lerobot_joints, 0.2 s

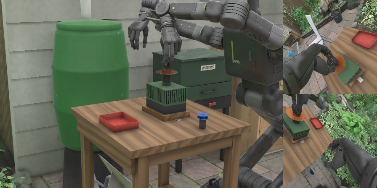R joints 120 64 -82 106 94 -78 20, 504 -272 253, 0 0 -100, 91 42 0, 48, tips 15 16 125, 24 78 126, 6 78 125, -10 40 66, -22 39 59. L joints 128 -4 -103 67 95 -114 132, 532 -2 229, 0 0 -100, -34 -94 0, 36, tips 16 -21 124, 24 -71 125, 6 -72 125, -11 -43 56, -22 -42 50. Torso joints 180. Base. Camera 1423 1340 519, -48 -84 -26, -87 50 1
{"right_j1.pos": 120.0, "right_j2.pos": 64.4, "right_j3.pos": -82.0, "right_j4.pos": 106.0, "right_j5.pos": 94.1, "right_j6.pos": -77.9, "right_j7.pos": 19.6, "right_grip.pos": 50, "right_thumb_x.pos": 15.1, "right_thumb_y.pos": 15.5, "right_thumb_z.pos": 124.5, "right_index_x.pos": 23.6, "right_index_y.pos": 78.2, "right_index_z.pos": 125.7, "right_middle_x.pos": 6.0, "right_middle_y.pos": 78.3, "right_middle_z.pos": 125.4, "right_ring_x.pos": -9.8, "right_ring_y.pos": 40.1, "right_ring_z.pos": 66.1, "right_little_x.pos": -21.7, "right_little_y.pos": 39.2, "right_little_z.pos": 59.5, "left_j1.pos": 128.2, "left_j2.pos": -3.9, "left_j3.pos": -103.3, "left_j4.pos": 67.0, "left_j5.pos": 95.1, "left_j6.pos": -114.5, "left_j7.pos": 131.7, "left_grip.pos": 37, "left_thumb_x.pos": 15.6, "left_thumb_y.pos": -21.1, "left_thumb_z.pos": 124.2, "left_index_x.pos": 24.3, "left_index_y.pos": -71.5, "left_index_z.pos": 124.8, "left_middle_x.pos": 6.0, "left_middle_y.pos": -71.7, "left_middle_z.pos": 124.9, "left_ring_x.pos": -10.5, "left_ring_y.pos": -43.2, "left_ring_z.pos": 55.7, "left_little_x.pos": -22.2, "left_little_y.pos": -41.9, "left_little_z.pos": 50.5, "t1.pos": 180.3, "forward.pos": 0.0, "left.pos": 0.0, "turn_left.pos": 0.0}

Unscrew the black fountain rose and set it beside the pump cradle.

{"right_j1.pos": 120.0, "right_j2.pos": 64.5, "right_j3.pos": -82.0, "right_j4.pos": 106.1, "right_j5.pos": 94.1, "right_j6.pos": -77.8, "right_j7.pos": 19.7, "right_grip.pos": 50, "right_thumb_x.pos": 14.8, "right_thumb_y.pos": 14.8, "right_thumb_z.pos": 124.5, "right_index_x.pos": 23.6, "right_index_y.pos": 78.0, "right_index_z.pos": 125.7, "right_middle_x.pos": 6.0, "right_middle_y.pos": 78.7, "right_middle_z.pos": 125.4, "right_ring_x.pos": -9.8, "right_ring_y.pos": 40.2, "right_ring_z.pos": 66.0, "right_little_x.pos": -21.5, "right_little_y.pos": 39.2, "right_little_z.pos": 59.4, "left_j1.pos": 129.4, "left_j2.pos": -6.5, "left_j3.pos": -107.4, "left_j4.pos": 62.2, "left_j5.pos": 100.8, "left_j6.pos": -115.2, "left_j7.pos": 135.8, "left_grip.pos": 22, "left_thumb_x.pos": 16.6, "left_thumb_y.pos": -40.3, "left_thumb_z.pos": 119.8, "left_index_x.pos": 22.9, "left_index_y.pos": -63.3, "left_index_z.pos": 123.0, "left_middle_x.pos": 5.8, "left_middle_y.pos": -64.9, "left_middle_z.pos": 122.9, "left_ring_x.pos": -10.3, "left_ring_y.pos": -42.6, "left_ring_z.pos": 56.0, "left_little_x.pos": -21.6, "left_little_y.pos": -41.4, "left_little_z.pos": 50.8, "t1.pos": 180.8, "forward.pos": -0.1, "left.pos": -0.2, "turn_left.pos": 0.0}
